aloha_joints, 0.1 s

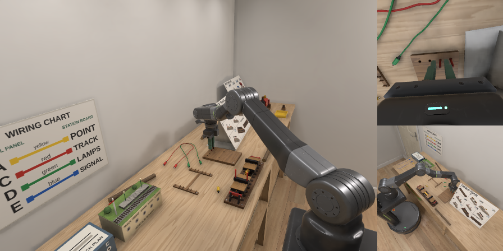R joints 32 73 32 0 75 -32, 647 -446 46, -1 0 -100, 1 -100 0, 20. Torso joints 479. Base. Camera 149 589 651, 49 -79 -38, -86 -51 -6
[0.559, 1.278, 0.552, -0.004, 1.314, -0.566, 0.19, 0.479, 0.000, 0.000, 0.000]

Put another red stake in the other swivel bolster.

[0.559, 1.278, 0.551, -0.004, 1.314, -0.566, 0.00, 0.479, 0.000, 0.000, -0.001]
